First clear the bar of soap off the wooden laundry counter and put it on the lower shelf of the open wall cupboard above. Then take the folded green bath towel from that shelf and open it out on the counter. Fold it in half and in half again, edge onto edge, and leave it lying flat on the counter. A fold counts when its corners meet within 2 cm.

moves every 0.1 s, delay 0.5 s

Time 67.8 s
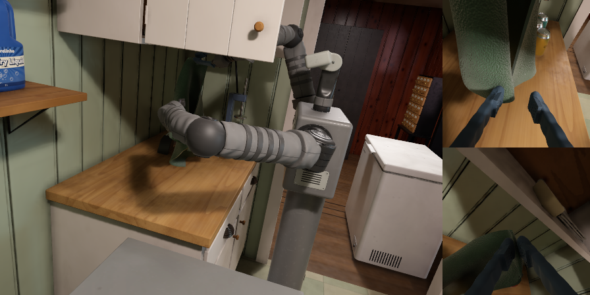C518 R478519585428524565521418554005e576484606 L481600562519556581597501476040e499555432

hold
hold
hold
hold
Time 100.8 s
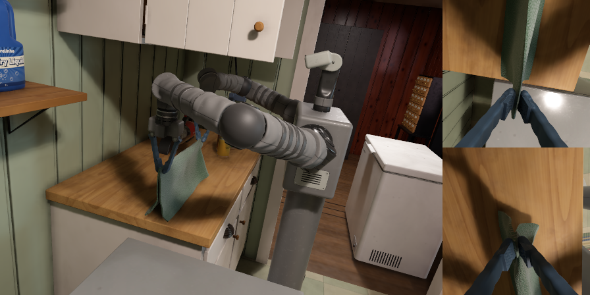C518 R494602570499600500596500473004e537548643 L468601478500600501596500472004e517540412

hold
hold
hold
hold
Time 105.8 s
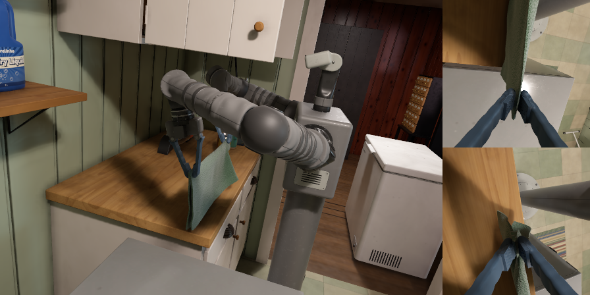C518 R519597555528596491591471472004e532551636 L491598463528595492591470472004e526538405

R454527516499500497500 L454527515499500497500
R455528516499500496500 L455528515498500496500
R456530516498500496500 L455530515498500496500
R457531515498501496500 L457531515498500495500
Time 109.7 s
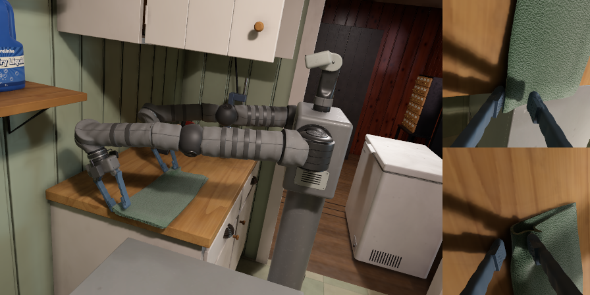C518 R465640571546588486584452474036e518575588 L436640480546588486584452474036e489573479

R483491506504500511500 L483492505504500511500
R478488508505500515500 L477488508505500515500
R476480508506500518500 L476480508506500518500
R480472505506500520500 L480472508507499520500
R492463501506500521500 L493463504508499521500
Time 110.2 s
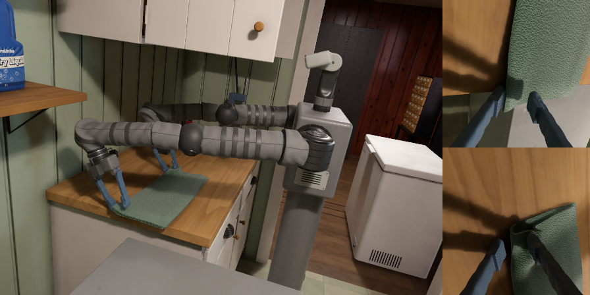C518 R464640572545588486584453474036e518574589 L436639480545588486584453474036e489572478

R508459496506500521500 L509458501508500521500
R527461490505500519500 L529460497507500519500
R543467485504500516500 L545467496507500516500
R553478481503500512500 L556478495505500512500
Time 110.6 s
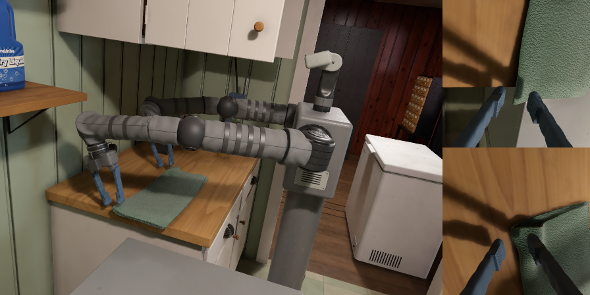C518 R458636574531595491590467472036e518568599 L430636481532594490590466472036e489565468

R555486481502500508500 L559487495504500508500
R548494484502500505500 L551494496503500505500
R537498488 L540498497
R523500492 L525500498
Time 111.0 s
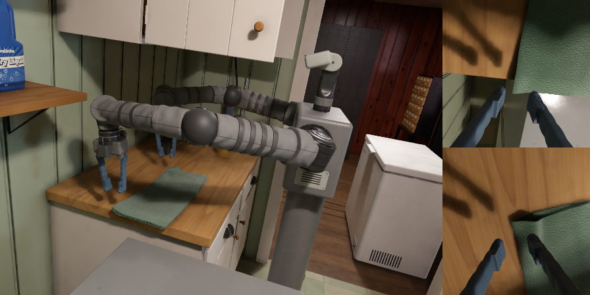C518 R462623572508600498595491471036e524556623 L434623481509600496595491471036e497551437

hold
hold
hold
R501501500
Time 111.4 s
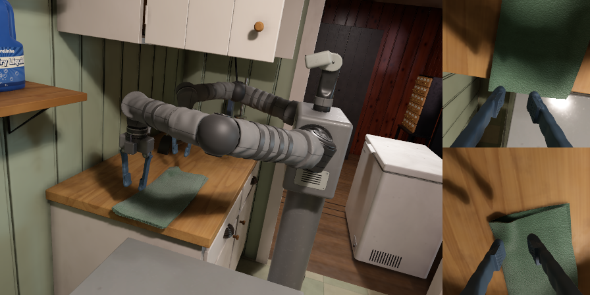C518 R475620568500600500596500470036e529554632 L448619480500600500596500471036e506550422

R501501500 L501501500
R501501500500500500510 L501501499
R502502500 L501502496503496497500
R503503499 L501504492506490494500
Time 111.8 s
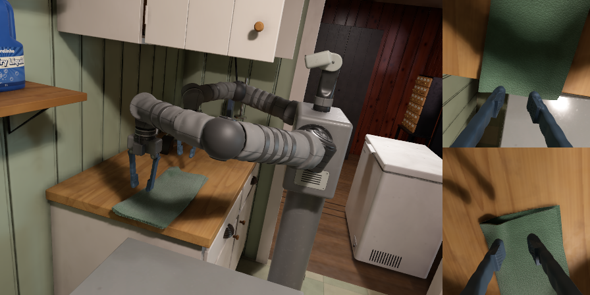C518 R479620567500600500595500470036e530553634 L453619480500600501596500471036e509550418

R504505499 L500506487511482489500
R506507498 L500509483514476485500
R508510498 L500510480517473482500
R510512497 L500510479518471481500
R511515497 L500510478518470480500
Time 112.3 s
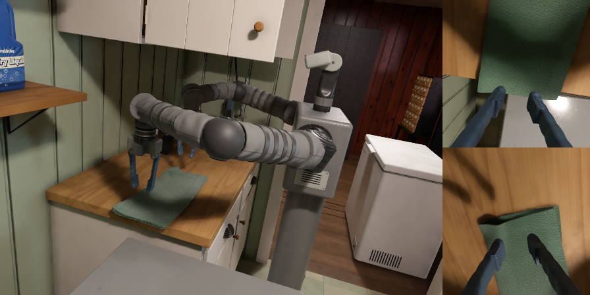C518 R480620567500600500596500470037e530554634 L453620480501600501596499471036e509551418

R513516496 L499510478519469480500
R514518496 L499510479518469480500
R515519496 L498510479518470480500
R514520496500499499500 L499511480517470479500
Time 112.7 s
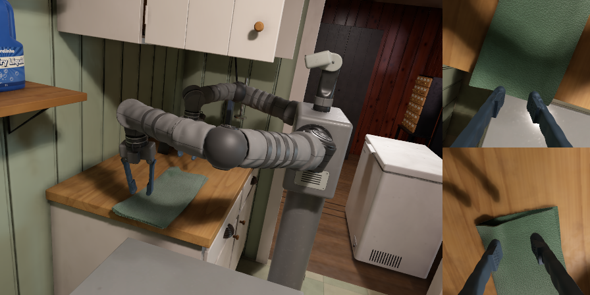C518 R481622566500600500596500470046e530555634 L453622476512598515599489491036e511555414

R512519497 L498512482517471477500
R510519497 L498513483516472475500
R508518498 L498514486515474473500
R506517498 L498515488513476471500
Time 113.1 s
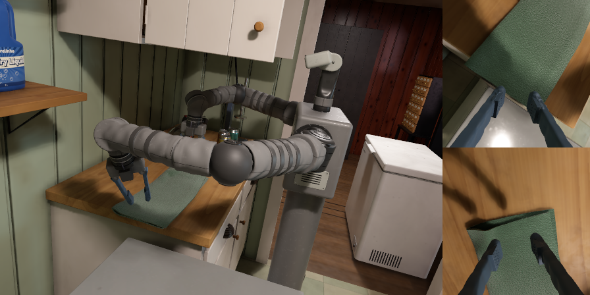C518 R485626565500600500596500470046e530558636 L453625469523589540593468518036e515562409

R504515499 L498517491512477469500
R502514499 L498518493511479468500
R501512500 L498519494511480468500
R500509500 L498516495510483472500
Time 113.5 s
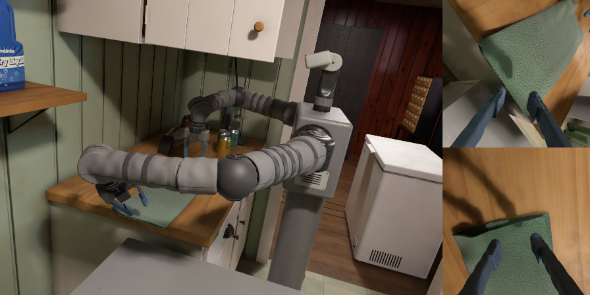C518 R489633564500600500596500471046e530562637 L453629463526572565571440537036e517570406

R500507500 L498513496508487477500
L498508497505491485500
hold
hold
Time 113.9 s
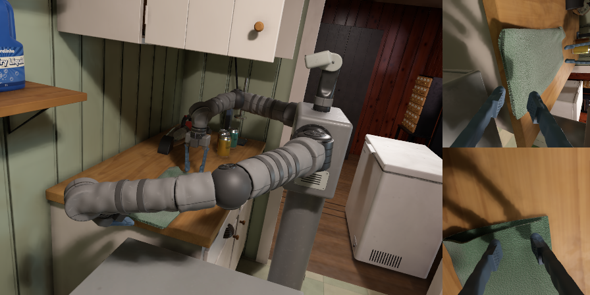C518 R490637564501600500596500471046e530564637 L453633460528555579543420541036e515576409

hold
hold
R500501500
R500502500
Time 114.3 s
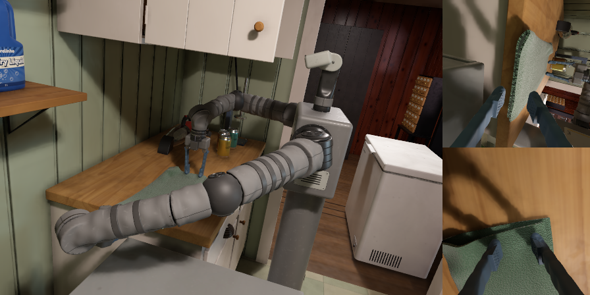C518 R491640564501600500596500471046e530566637 L452637459528539588514408537036e512583414

R500503500
R500504500
R500504500
R500504500
R500504500
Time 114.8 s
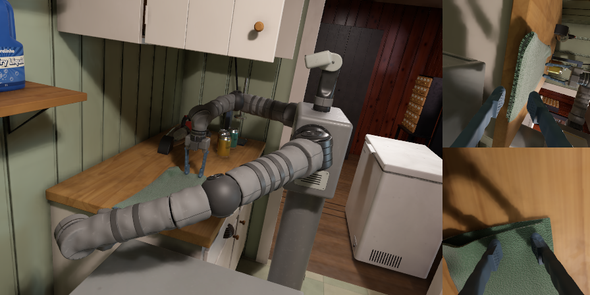C518 R491640564501600500596500471046e530566637 L452638459527538589510407536036e512584414

R500505500
R500505500
R500499500
R500499500
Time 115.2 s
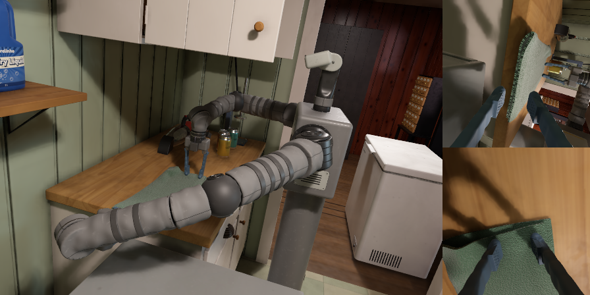C518 R491641564501600500596499471046e530567637 L452638459527538589510407536036e512584414

hold
hold
hold
hold
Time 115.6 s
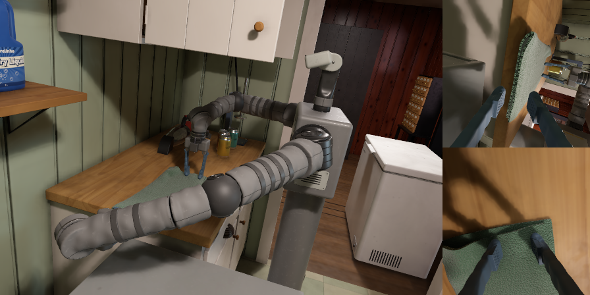C518 R491642564500600500596500471046e530567637 L452638459527538589511407536036e512584414

R502500500
R504500499
R507500499
R509501499
R510501499
R509501499
hold
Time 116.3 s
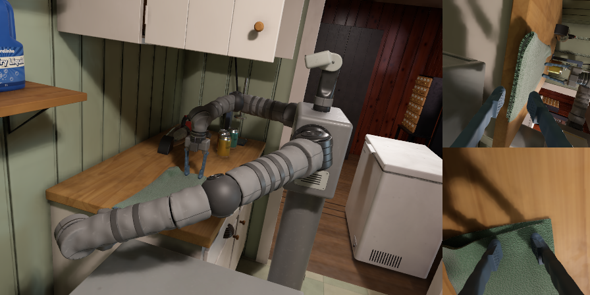C518 R491641564500600500596500471046e530567637 L452638459527538589511407536036e512584414

hold
hold
hold
R501492500 L501501503
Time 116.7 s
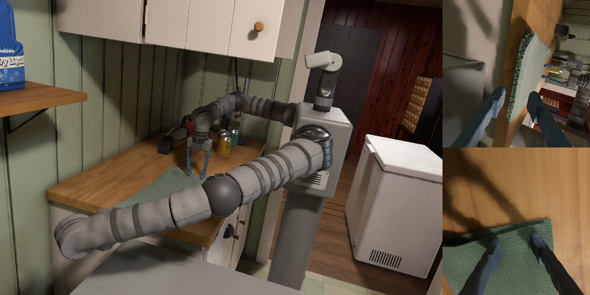C518 R493641564500600500596500471046e531567638 L452638459527538589511407536036e512584414

R501482501499500500500 L502503505
R503470508496500502500 L503505509
R507462516493501503500 L503507511
R513459529488502505500 L504508513
R517458540483502506500 L505508515
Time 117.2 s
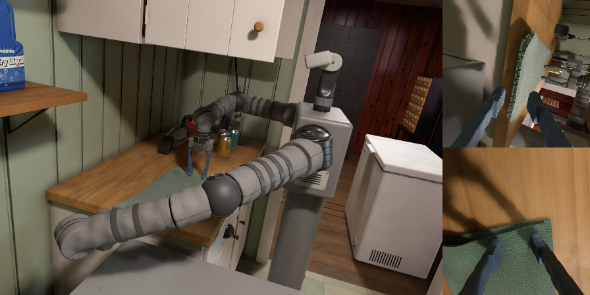C518 R494641564500600500596500471046e531567638 L452638459527538589511407536036e512584414

R520460548480503508500 L505507515
R522461552478503508500 L505506515
R522461553477503509500 L505506514
R522461554477503509500 L504505514
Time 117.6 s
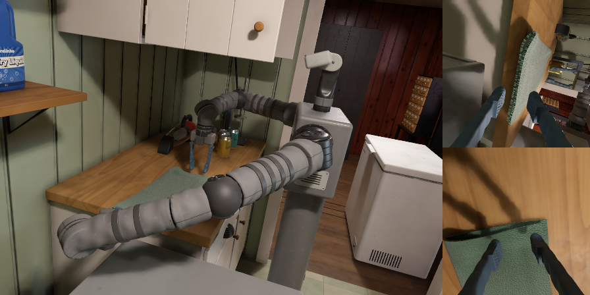C518 R495633566499600496596500471046e533564642 L453639461527538589511407536036e512584413

R522460554477503509500 L504504514
R522460554478503508500 L504504513
R522460553478503508500 L504503512
R521462551479502508500 L504502511
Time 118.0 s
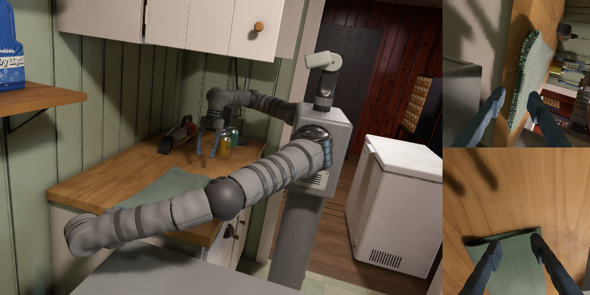C518 R501620580491597476595501468046e552565661 L454642466527538588511407536036e513585412

R518467543482502507500 L504501510
R514474533486502506500 L503501508
R508484521491501504500 L502501506
hold
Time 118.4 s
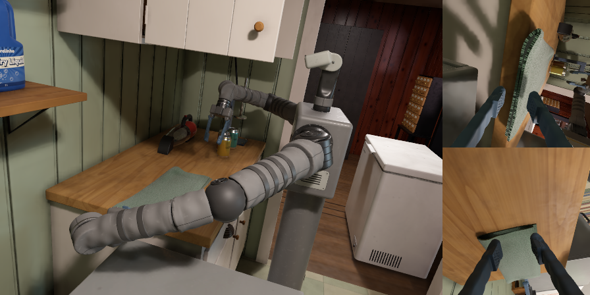C518 R508607599481585451594501465046e586569679 L455643470527538589510407536036e514585411

R502497504
hold
hold
hold
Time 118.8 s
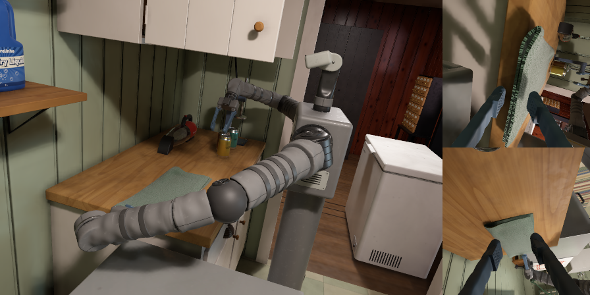C518 R512599610475575439593500463046e601569681 L456643473527538588511407536036e515585411

L500500500500500500464
hold
hold
hold
hold
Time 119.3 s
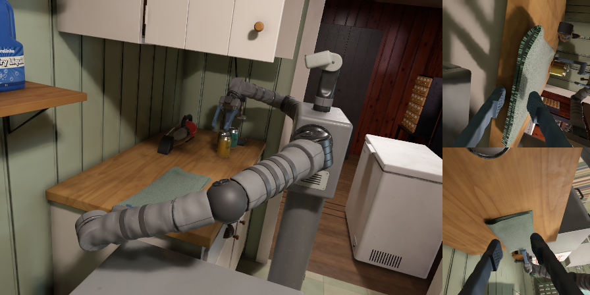C518 R513597611474573437593500463046e605569682 L456644474527538589511407536036e515585410

hold
hold
L500502499
hold
hold
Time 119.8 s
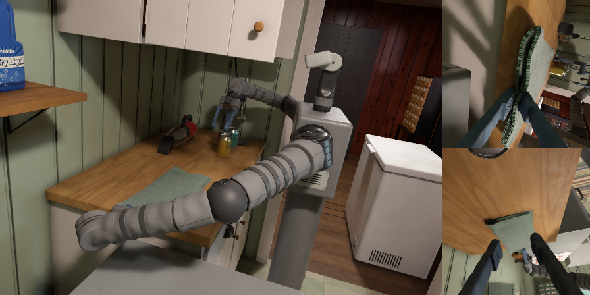C518 R513597611474573437593500463046e605569682 L456643474527538589511407536005e515585410

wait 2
L502494504494500501500
L504485510489500503500
L506473519483500506500
L508465526479500508500
L510460532477500508500
L512458536475500509500
L513457540475500509500
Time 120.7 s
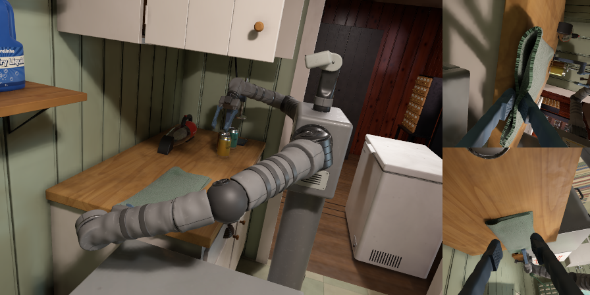C518 R513597611474573437593500463046e605569682 L457643474527540588511408538005e516583409

L514457544475500509500e491464508
L515458545474500509500
L516459546474500509500
L516460546474500509500
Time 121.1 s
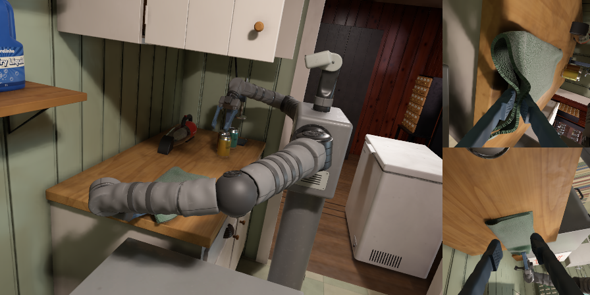C518 R513597611474573437593500463046e605569682 L458634481524556579516417554005e519576405

L515462547474500509500
L515466547474500509500
L516472548473499509500
L517482548473499509500
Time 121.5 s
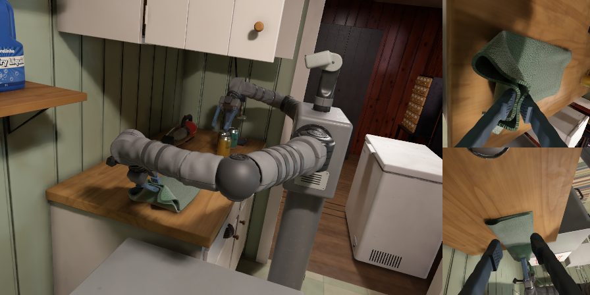C518 R513597611474573437593500463046e605569682 L462622493519577561522436573005e518566405

L518493549474499509500
L517507549475499509500
L517518549476498508500
L517527547478498508500
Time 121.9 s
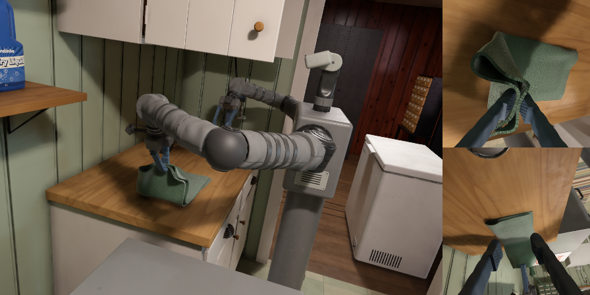C518 R513597611474573437593500463046e605569682 L467610508512592538527460588005e509553416

L517531546480498508500
L517532543482499507500
L516532540483499507500
L515530537485499506500
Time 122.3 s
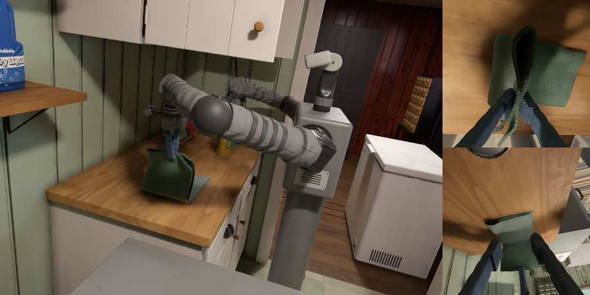C518 R513597611474573437593500463046e605569682 L471606522504599511528488595005e500541438

L515529535486499505500
L515528533488499505500
L514526531489499504500
L514525529491499504500
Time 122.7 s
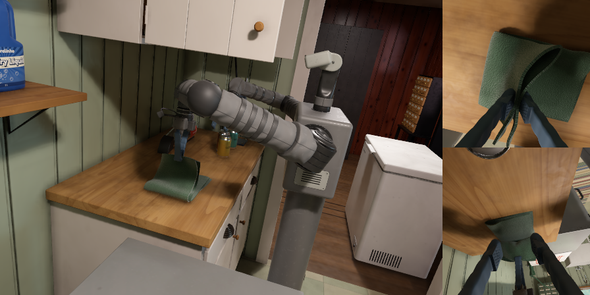C518 R513597611474573437593500463046e605569682 L476616538496599487526514596004e494537469

L513524528492499504500
L513523527493500503500
L513521525493500503500
L512519523495500502500
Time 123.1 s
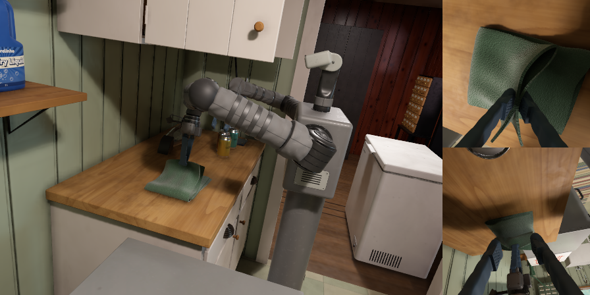C518 R513597611474573437593500463046e605569682 L480624548493596473524528593004e494539485

L510516520496500502500
L507511514
hold
hold
